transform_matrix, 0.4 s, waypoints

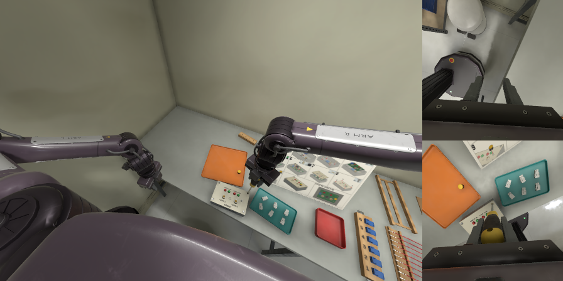R 416 -59 203, 0 -1 -100, -50 -86 1, 33. L 292 366 103, 0 0 -100, 99 12 0, 42. Base. Head 20 50. Camera 127 29 756, 60 22 -77, 34 -94 0
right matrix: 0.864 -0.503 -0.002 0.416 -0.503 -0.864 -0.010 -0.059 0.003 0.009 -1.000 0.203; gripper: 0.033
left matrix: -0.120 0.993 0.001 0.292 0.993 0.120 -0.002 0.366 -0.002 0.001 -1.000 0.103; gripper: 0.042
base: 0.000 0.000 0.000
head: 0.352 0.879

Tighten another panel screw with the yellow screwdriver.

right matrix: 0.125 -0.992 -0.005 0.416 -0.992 -0.125 -0.003 -0.059 0.002 0.006 -1.000 0.202; gripper: 0.000
left matrix: -0.120 0.993 0.001 0.292 0.993 0.120 -0.002 0.366 -0.002 0.000 -1.000 0.103
